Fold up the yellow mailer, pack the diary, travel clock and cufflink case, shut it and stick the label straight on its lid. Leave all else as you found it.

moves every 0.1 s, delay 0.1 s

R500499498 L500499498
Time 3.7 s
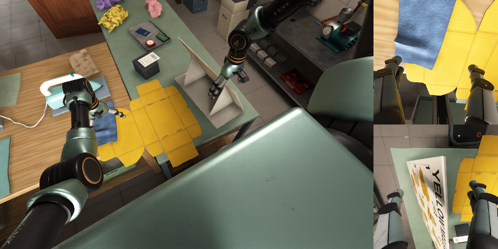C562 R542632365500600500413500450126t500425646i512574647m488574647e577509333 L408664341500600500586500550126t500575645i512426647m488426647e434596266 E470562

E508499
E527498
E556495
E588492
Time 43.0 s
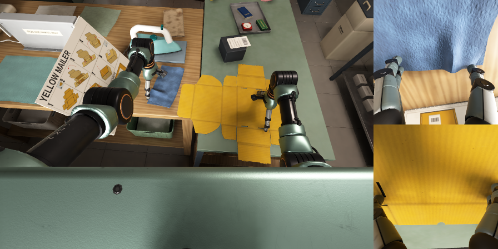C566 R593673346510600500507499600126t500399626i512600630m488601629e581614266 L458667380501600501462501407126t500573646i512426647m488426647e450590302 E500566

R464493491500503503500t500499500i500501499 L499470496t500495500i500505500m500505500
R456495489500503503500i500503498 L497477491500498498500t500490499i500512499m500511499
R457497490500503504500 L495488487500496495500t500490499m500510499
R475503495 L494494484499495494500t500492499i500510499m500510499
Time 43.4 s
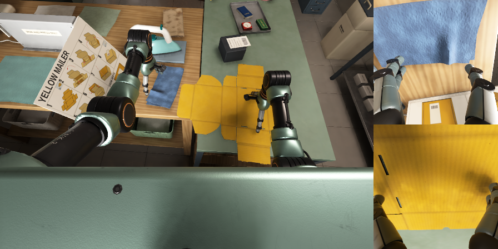C566 R577670343505600500511499599126t500398626i512601629m488601630e571618262 L458658378503600501464502407113t500565646i512435647m488435647e449596297 E500566

R492509499500501501500 L495494483499495493500t500494500i500510500m500510500
R500511500 L496493482499495493500t500495500i500505500m500505500
R501511499 L496493480499494493500t500495500i500505500m500505500
R500507498 L495493481499494493500t500493502i500510501m500509501
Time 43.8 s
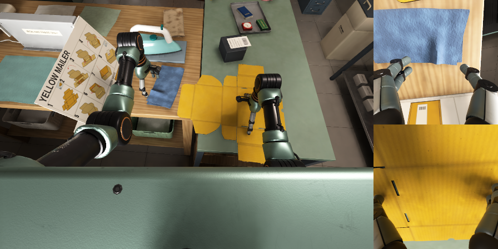C566 R573674342503600501513499599126t500397625i512603628m488601629e569618262 L456655371513599500472504404095t500557646i512445647m488445647e445604290 E500566

R501506497 L495494482499495493500t500502500i500502500m500502500
R508506498499500499500i500499501m500501499 L495494483498495493500t500499499
R516506498 L496494482498494492500t500491499i500506500m500507500
R528506497499499497500m500501499 L496493482498494492500t500499499i500498500m500498500
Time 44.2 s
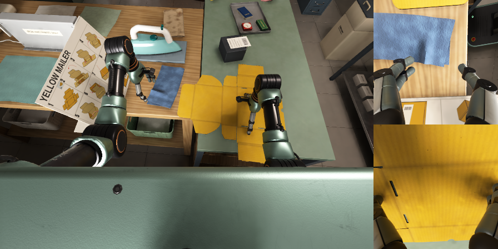C566 R575674343504600501513499599126t500397625i512604627m488602629e572618263 L455653363523597500481505402089t500555646i512448647m488448647e440609283 E500566

R537506497499499496500t500502501i500498502m500501499 L497493481498495493500
R541506497499499496500i500497502 L497493482498495493500
R544505498499499496500 L497493482498495492500
R544505498500499496500t500502501i500496503 L497493482497495493500
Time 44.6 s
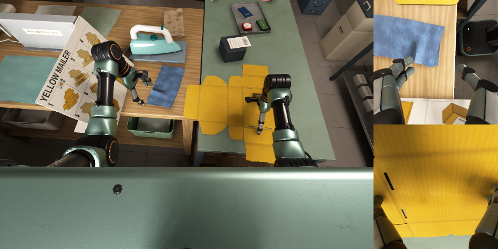C566 R590674343509600500511499599126t500398625i512604627m488602628e581615264 L453650355534594501490505401089t500554645i512448647m488447647e433613277 E500566

R543506497500500496500 L497494483497495493500
R544506497499500496500i500497502 L497494484498495493500
R543506497499499496500m500501500 L498495487498496495500
R543506497500499495500 L499496490498497496500
